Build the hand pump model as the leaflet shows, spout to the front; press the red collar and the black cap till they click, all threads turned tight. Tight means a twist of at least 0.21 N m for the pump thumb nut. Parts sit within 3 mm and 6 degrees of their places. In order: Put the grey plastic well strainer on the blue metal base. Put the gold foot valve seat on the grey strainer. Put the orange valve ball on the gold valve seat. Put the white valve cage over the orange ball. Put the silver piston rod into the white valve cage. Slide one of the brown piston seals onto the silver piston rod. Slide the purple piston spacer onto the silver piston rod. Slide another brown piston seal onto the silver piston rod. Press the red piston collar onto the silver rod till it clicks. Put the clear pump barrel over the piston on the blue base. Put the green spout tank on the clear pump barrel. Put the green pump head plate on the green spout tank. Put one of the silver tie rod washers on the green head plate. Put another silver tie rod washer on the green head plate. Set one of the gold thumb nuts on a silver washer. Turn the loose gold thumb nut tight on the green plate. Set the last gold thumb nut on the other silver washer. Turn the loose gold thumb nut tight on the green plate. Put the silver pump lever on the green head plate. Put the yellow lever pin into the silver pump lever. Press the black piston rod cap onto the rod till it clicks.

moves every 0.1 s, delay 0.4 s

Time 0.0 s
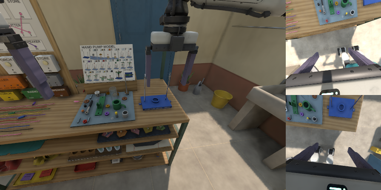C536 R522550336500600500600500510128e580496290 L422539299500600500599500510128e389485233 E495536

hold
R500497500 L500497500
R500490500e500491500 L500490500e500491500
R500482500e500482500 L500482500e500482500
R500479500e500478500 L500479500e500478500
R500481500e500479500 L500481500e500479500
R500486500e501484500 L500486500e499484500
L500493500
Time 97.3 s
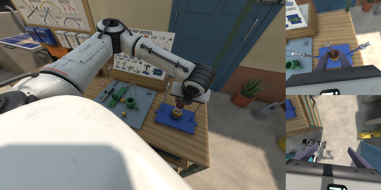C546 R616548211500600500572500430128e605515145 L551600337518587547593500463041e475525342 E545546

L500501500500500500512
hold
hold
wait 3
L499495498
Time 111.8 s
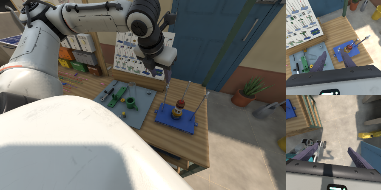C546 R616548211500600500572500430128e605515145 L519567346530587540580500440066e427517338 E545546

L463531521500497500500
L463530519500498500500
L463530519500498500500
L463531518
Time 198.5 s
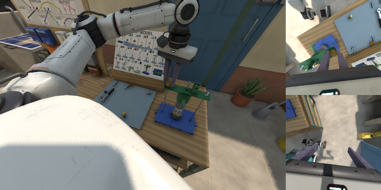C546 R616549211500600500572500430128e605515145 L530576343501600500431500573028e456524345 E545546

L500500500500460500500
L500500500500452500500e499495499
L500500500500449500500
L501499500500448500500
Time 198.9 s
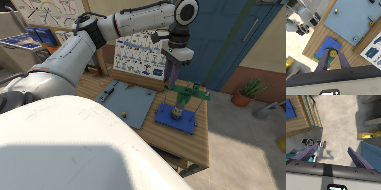C546 R616549211500600500572500430128e605515145 L530576343500600500461500592037e456524345 E545546

L500499499500447500500
L500500500500447500500e499494499
L500500500500448500500
L500500500500448500500
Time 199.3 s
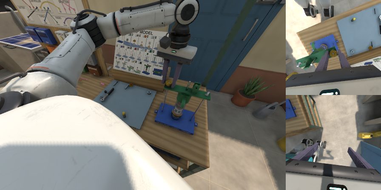C546 R616548211500600500572500430128e605515145 L530576343500600500412500548037e456522344 E545546

L500500500500448500500
L500500500500447500500e500495499
L500500500500447500500
L500500500500448500500
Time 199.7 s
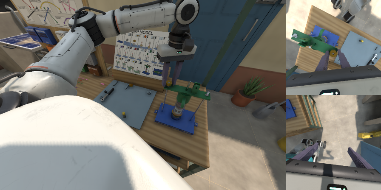C546 R616548211500600500572500430128e605515145 L530576343500600500404500471037e456521344 E545546

L500500500500448500500
L500500500500448500500e500495499
L500500500499448500500
L500499500499448500500
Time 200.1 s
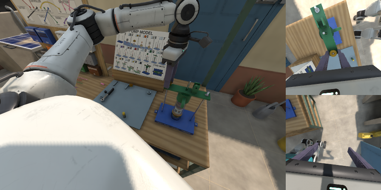C546 R616548211500600500572500430128e605515145 L530576343500600500454501411037e456520344 E545546

L500500500500447500500e500493498
L500500500500447500500
L500500500500448500500
L500500500500448500500
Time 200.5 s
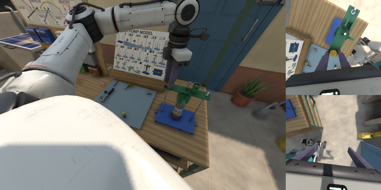C546 R616549211500600500572500430128e605515145 L530576343500600500529500404037e456518344 E545546

L500500500500448500500e500493498
L500500500500448500500
L500499500500447500500
L501500500500447499500
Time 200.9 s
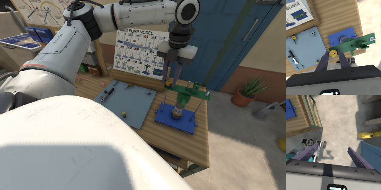C546 R616548211500600500572500430128e605515145 L530576343500600500589500454037e455516343 E545546

L501500500500448499500e499493498
L500500500500450500463
L500499500500460500500
L500500500500472500500
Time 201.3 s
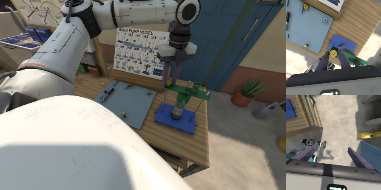C546 R616548211500600500572500430128e605515145 L530576343499600500598500521037e456514342 E545546

L500500500500485500500
hold
hold
hold
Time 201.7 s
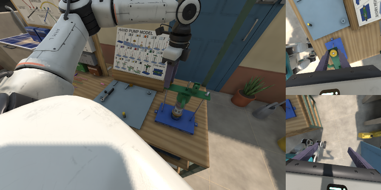C546 R616548211500600500572500430128e605515145 L530576343500600500552500585037e455512342 E545546

hold
L500500500500514500500
L500500500500530500500
L500500500500542500500e499503501
L500500500500548500500
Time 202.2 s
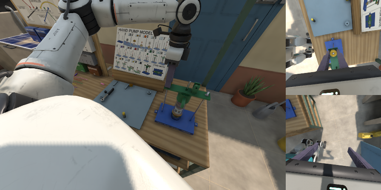C546 R616548211500600500572500430128e605515145 L530576343500600500541500591029e456512342 E545546

L500500500500551500500
L500500500499552500500e500504501
L500500500500553500500
L500500500500553500500
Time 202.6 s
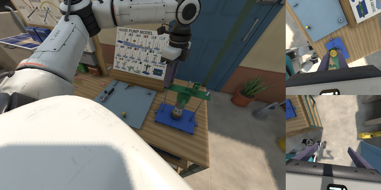C546 R616548211500600500572500430128e605515145 L530576343500600500572500569029e455513342 E545546

L500500500500552500500
L500500500500552500500e501502501
L500500500500553500500
L500500500500553500500
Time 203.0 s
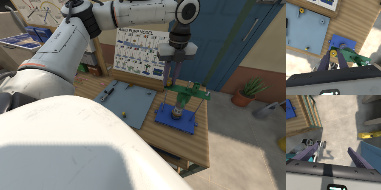C546 R616548211500600500572500430128e605515145 L530576343500600500600500499029e455515343 E545546

L500500500500552500500
L500500500500552500500e501501500
L500500500500553500500
L500500500500553500500
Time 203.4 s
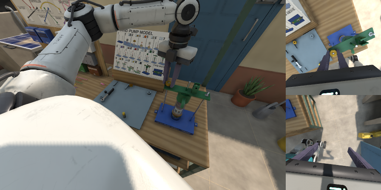C546 R616549211500600500572500430128e605515145 L530576343500600500569500428029e455517343 E545546

L500500500500552500500
L500500500500552500500e500504501
L500500500500552500500
L500500499500553500500e500501500
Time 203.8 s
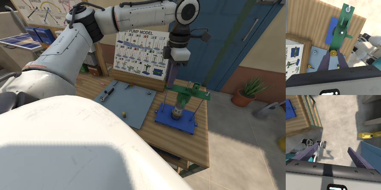C546 R616549211500600500572500430128e605515145 L530576343500600500498500400029e456519344 E545546

L500500499500553500500
L500500499500552500500
L500500499500552500500
L500500499500553500500e500501500
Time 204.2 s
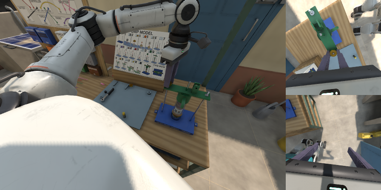C546 R616549211500600500572500430128e605515145 L530576343500600500428500431029e456521344 E545546

L500500499500553500500
L500500499500552500500
L500500499500552500500
L500500499500551500510e500503501
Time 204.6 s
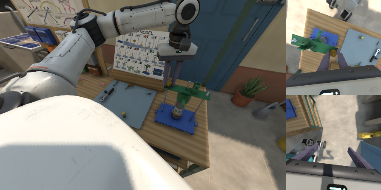C546 R616548211500600500572500430128e605515145 L530576343500600500400500502029e456522344 E545546

L500500499500541500508
L500500499500526500500
L500500499500500500500
L500500500500476500500e499496499
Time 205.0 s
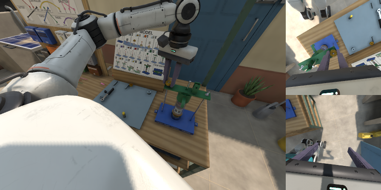C546 R616548211500600500572500430128e605515145 L530576343500600500431500572029e457523344 E545546

L500500501500460500500
L500500501500451500500
L500500500500448500500
L500500500500448500500e499494499
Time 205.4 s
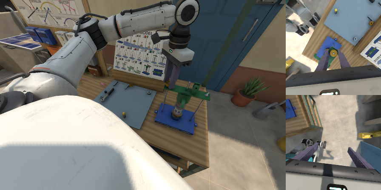C546 R616549211500600500572500430128e605515145 L530576343500600500461500592037e457525345 E545546

L500500500500448500500
L500500500500448500500
L500500500500448500500
L500500500500447500500e499495499
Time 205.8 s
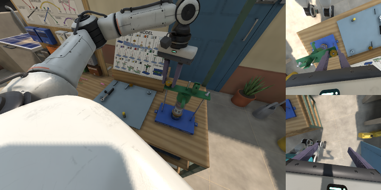C546 R616548211500600500572500430128e605515145 L530576343500600500412500547037e457523345 E545546

L500500500500447500500
L500500500500448500500
L500500500500448500500
L500500500500448500500e499494499
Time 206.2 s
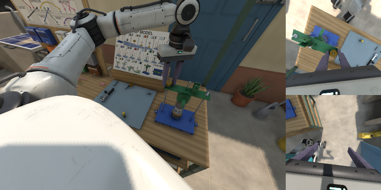C546 R616548211500600500572500430128e605515145 L530576343500600500404500471037e456522344 E545546

L500500500500448500500
L500500500500447500500
L500500500500447500500
L500500500500448500500e499493498
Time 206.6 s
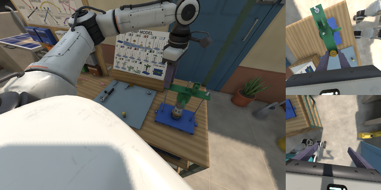C546 R616548211500600500572500430128e605515145 L530576343500600500453500412037e456520344 E545546

L500500500500448500500
L500499500500448500500
L500500500499448500500
L500500500500447500500e498495499
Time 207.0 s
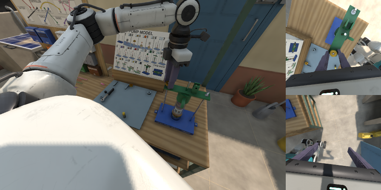C546 R616549211500600500572500430128e605515145 L530576343500600500530500405037e456519344 E545546

L500500500500447500500
L500500500500448500500
L500500500500448500500e498494498
L500500500500448499500
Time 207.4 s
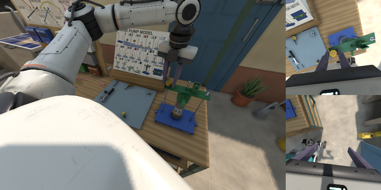C546 R616548211500600500572500430128e605515145 L530576343500600500588500453037e456517343 E545546

L500500500500448499500
L499500500500449500463
L500500500500459500500e500494498
L500500500500472500500
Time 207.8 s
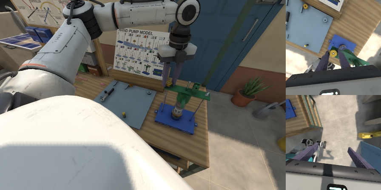C546 R616549211500600500572500430128e605515145 L530576343499600500595501530037e456514342 E545546

L500500500500486500500
hold
hold
L500500500500500500500
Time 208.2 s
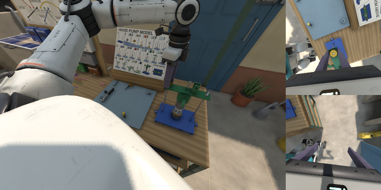C546 R616548211500600500572500430128e605515145 L530576343500600500552500585036e455512342 E545546

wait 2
L500500500500514500500
L500500500500530500500
L500500500500542500500
L500500500500548500500e501502501
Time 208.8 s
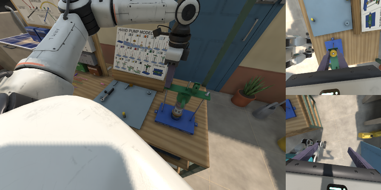C546 R616548211500600500572500430128e605515145 L530576343500600500541500591029e455512342 E545546

L500500500500551500500
L500500500500552500500
L500500500500553500500
L500500500500553500500e501504501
